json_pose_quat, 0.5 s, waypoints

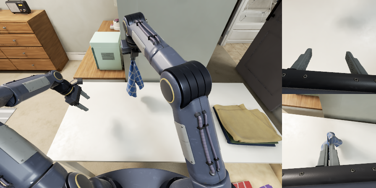R 648 45 1190, 43 9 -90, 21 -98 0, 2. L 512 322 970, 7 -41 -91, -99 -17 0, 79. Base. Head 0 49. Camera 52 2 1577, 66 0 -75, 0 -100 0
{"right": {"position": [0.648, 0.045, 1.190], "rotation": [0.022, -0.969, -0.102, -0.222], "gripper": 0.002}, "left": {"position": [0.512, 0.322, 0.970], "rotation": [0.137, 0.747, -0.630, 0.164], "gripper": 0.079}, "base": [0.000, 0.000, 0.000], "head": [0.001, 0.849]}

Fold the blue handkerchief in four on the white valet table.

{"right": {"gripper": 0.001}}
